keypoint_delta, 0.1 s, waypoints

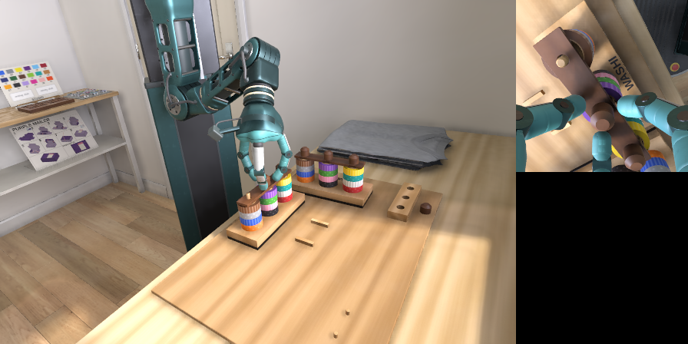R -16 319 603, 0 100 0, 15 0 99, 35, tips 0 -26 152, 22 13 152, -22 13 153. Base. Camera 436, -4 45 89, 100 10 0

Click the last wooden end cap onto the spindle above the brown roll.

R500495501503500502502500493t500501500i500500500m501499500 B500500500
